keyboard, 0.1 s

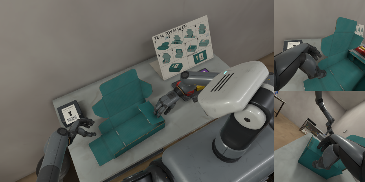R 70 986 597, -41 88 -24, -75 -47 -46, 47, tips 17 15 124, 26 78 124, 6 78 125, -13 40 67. L -290 934 492, 70 68 21, 33 -5 -94, 50, tips 17 -14 124, 27 -80 124, 6 -80 125, -16 -80 121. Base. Camera 1074, -5 79 61, 100 7 0

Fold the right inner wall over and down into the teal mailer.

R> x2 L> a2 r1 w6 i1 q3 l6 x1
